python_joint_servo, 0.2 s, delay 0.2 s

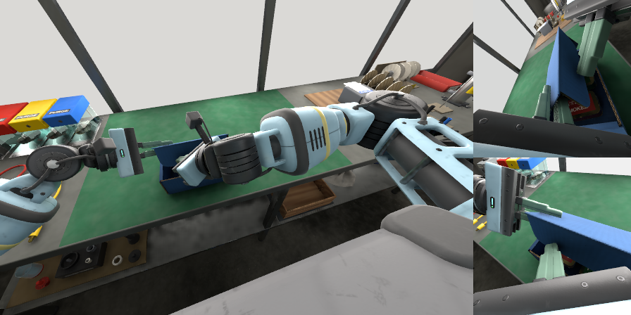R joints 118 29 -91 125 -146 62 70, 511 32 905, 63 53 -57, 64 -76 0, 0. L joints 85 43 -53 104 -79 41 -89, 571 63 912, 28 -90 -32, -65 6 -76, 8. Torso joints 324. Base. Camera 215 -24 1222, 63 -20 -75, -30 -95 0
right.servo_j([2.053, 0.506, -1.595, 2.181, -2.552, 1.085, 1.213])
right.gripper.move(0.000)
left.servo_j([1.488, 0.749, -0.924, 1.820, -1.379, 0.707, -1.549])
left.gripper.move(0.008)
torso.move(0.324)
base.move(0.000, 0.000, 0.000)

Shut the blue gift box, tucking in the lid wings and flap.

right.servo_j([1.980, 0.508, -1.622, 2.186, -2.639, 1.087, 1.229])
left.servo_j([1.336, 0.775, -0.884, 1.902, -1.440, 0.546, -1.821])
left.gripper.move(0.000)
